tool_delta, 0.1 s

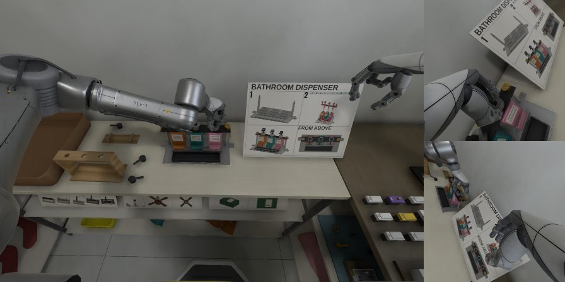R 423 325 409, 0 100 0, -55 0 83, 36, tips 14 24 134, 26 77 136, 7 77 135, -11 43 71. L 12 524 505, -1 100 0, -57 0 -82, 24, tips 15 -31 134, 25 -71 135, 5 -70 135, -11 -47 60. Base. Head 1 51. Camera 652, 0 78 63, 100 0 0

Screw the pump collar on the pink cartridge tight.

R499500500500500500501t500501500i500500500m501499500r500500500 L501500499501501531485t501474491i498515495m501512495r500500500 B500500500
